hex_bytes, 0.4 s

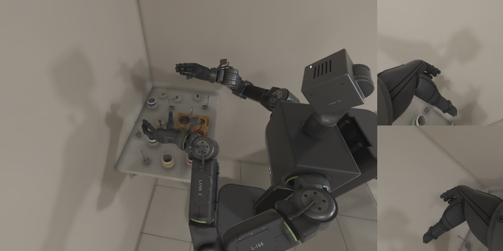R -20 422 650, -88 -9 -46, -47 3 88, 81, tips 13 -10 103, 18 89 104, 3 90 105, -11 90 102, -24 88 86. L -102 448 407, -37 9 92, 92 -7 38, 81, tips 13 8 104, 18 -86 105, 3 -87 105, -11 -87 102, -24 -86 86. Camera 804, 1 77 64, 100 -1 0

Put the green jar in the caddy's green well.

80080080080080080000080080080080080080080080080080080080080080080045B740B986B530E8F40008008008008008008008008008008008008007FF7E87F7
